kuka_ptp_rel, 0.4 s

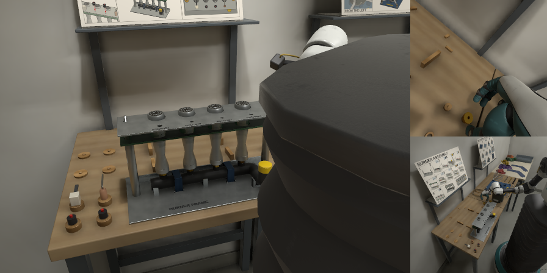R joints -8 29 101 6 -61 40, 403 -427 90, 0 0 -100, 87 -49 -1, 41, tips 15 19 124, 24 75 125, 6 75 125, -10 40 66, -22 39 59. Torso joints 462. Base. Camera 52 248 393, 62 -65 -44, -73 -68 -2

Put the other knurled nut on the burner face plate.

PTP_REL {A1 1.86, A2 -1.42, A3 -6.05, A4 -2.19, A5 3.39, A6 1.84}
GRIP(41.1)
